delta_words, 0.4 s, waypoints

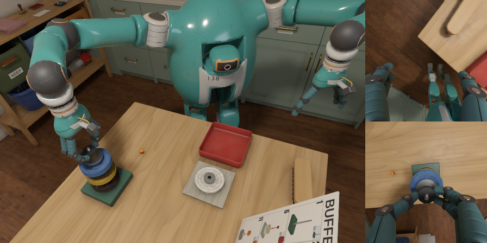R -296 503 416, 1 100 0, -47 1 -88, 26, tips 0 -22 145, 12 22 146, -12 20 146. L 380 540 569, 0 100 -1, -98 0 -22, 126, tips 0 75 145, 12 -74 147, -12 -74 147. Base. Camera 690, -6 71 71, 100 8 0

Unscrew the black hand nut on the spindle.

R right 0 ccw 37 close 15t500511496i500491497m500493498 L right 0 B500500500
